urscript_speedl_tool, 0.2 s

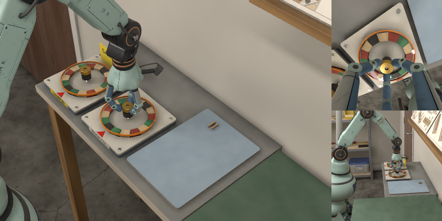R -111 935 991, 0 100 1, -33 1 -94, 29, tips 0 -23 147, 19 11 146, -19 11 147. Base. Camera 1002, 0 69 72, 100 1 0

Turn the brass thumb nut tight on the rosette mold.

speedl(in_tool([-0.002, -0.001, -0.001, -0.02, 0.03, -1.57]), a=5)
rq_move(192)
set_thumb([0.000, -0.009, 0.001])
set_index([0.008, 0.001, 0.000])
set_middle([-0.008, 0.003, 0.001])
set_base([0.000, 0.000, 0.00])
